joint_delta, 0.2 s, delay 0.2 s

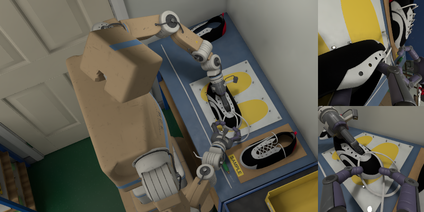R joints 1 19 -45 91 -4 -14 113, 385 -40 58, 64 62 -46, 64 -76 -12, 34, tips 0 -26 130, 0 25 131. L joints 63 16 -116 59 -14 21 -142, 417 39 33, 4 -70 -71, -24 -70 67, 0, tips 0 5 147, 0 -10 148. Torso joints 620. Base. Camera 51 -580 1660, 5 43 -90, 92 -37 -12

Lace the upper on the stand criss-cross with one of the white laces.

R567456486410489513514501i500500500 L500501500502500499500500t500486493i500520491 B500500500
